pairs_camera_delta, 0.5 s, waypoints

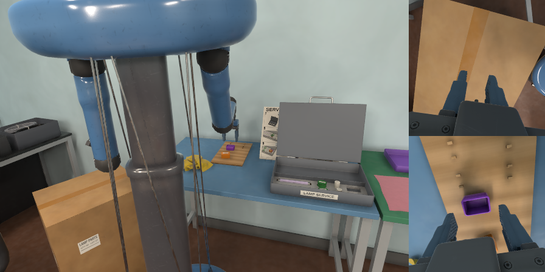R 157 19 1546, 6 93 35, 94 7 -33, 66. L -517 99 1380, -5 79 61, 71 46 -54, 31. Base. Camera 647, -6 -93 -35

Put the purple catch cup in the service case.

R: position x=+2 y=+39 z=+15 | L: position x=+0 y=+0 z=+0 | base forward=+0 left=+0 turn_left=+0.0
